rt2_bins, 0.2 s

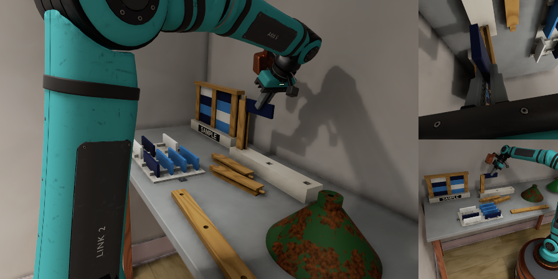R 738 76 218, 22 53 -82, -92 39 0, 8. Base. Camera -67 -318 371, 77 57 -30, 60 -80 5

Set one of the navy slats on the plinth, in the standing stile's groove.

0 128 128 99 128 128 128 255 128 128 128
